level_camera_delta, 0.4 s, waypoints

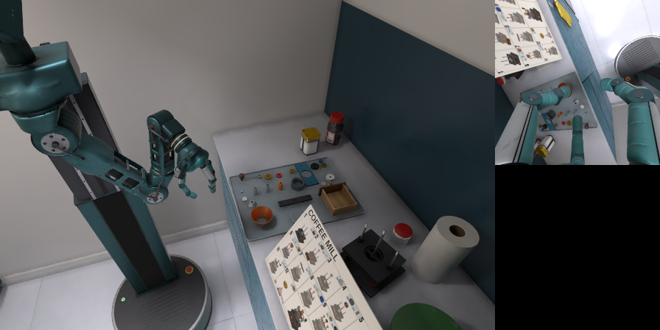R -155 684 635, 30 94 -17, -71 34 62, 63, tips 0 -22 153, 42 24 153, -42 24 153. Base. Camera 991, -3 68 73, 100 4 0

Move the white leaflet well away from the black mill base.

R500500501500500500499i500500500m500500500 B502500486
